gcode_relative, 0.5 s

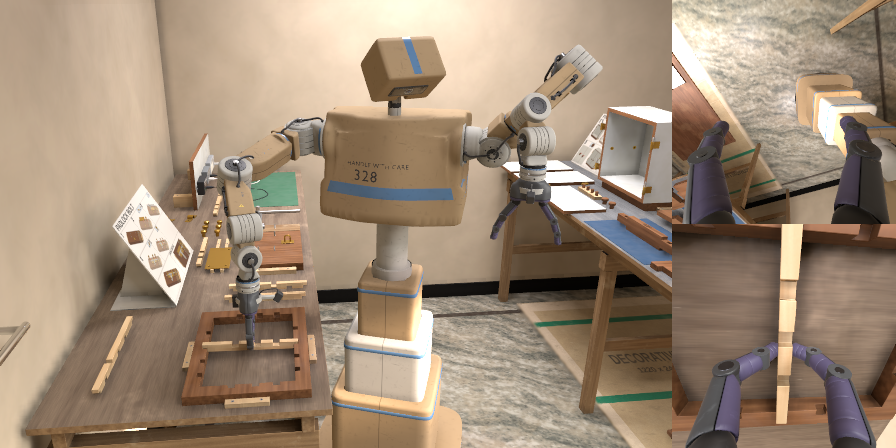R 477 -278 28, 7 2 -100, 93 35 7, 9, tips 0 -12 145, 0 13 146. L 285 376 309, 0 0 -100, 0 -100 0, 126, tips 0 75 146, 0 -74 147. Base. Camera 1699 294 849, -90 -25 -35, -26 96 -1

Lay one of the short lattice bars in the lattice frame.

T1 G91 G1 X1.1 Y1.2 Z-3.6 A-0.5 B1.6 C-0.2 S0.0
T2 G91 G1 X-0.2 Y-0.3 Z0.2
